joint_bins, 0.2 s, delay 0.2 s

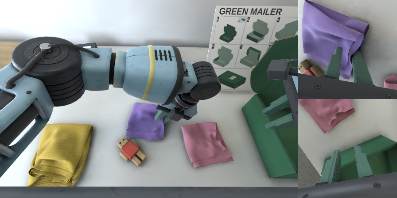R joints 150 71 -107 141 98 -87 -12, 361 -282 959, 14 1 -99, 98 -18 14, 26. L joints 116 -9 -104 77 88 -100 79, 439 -43 806, -1 40 -92, -14 -91 -40, 20. Torso joints 366. Base. Head 0 54. Camera 201 0 1257, 58 0 -81, 0 -100 0

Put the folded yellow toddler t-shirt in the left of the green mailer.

128 128 128 128 128 128 128 60 126 134 134 136 124 139 131 47 128 128 128 128 128 128
